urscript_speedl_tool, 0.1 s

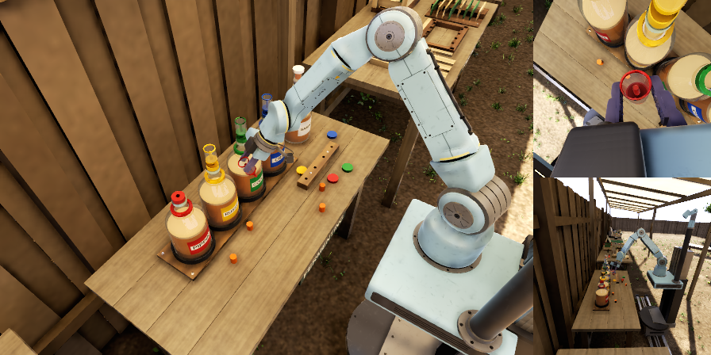R -76 751 729, -55 82 -14, -27 -1 96, 34. Base. Camera 1050, -2 74 67, 100 3 0

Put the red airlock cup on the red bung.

speedl(in_tool([0.220, -0.063, 0.063, -0.50, 0.50, 0.64]), a=5)
rq_move(182)
set_base([0.000, 0.000, 0.00])
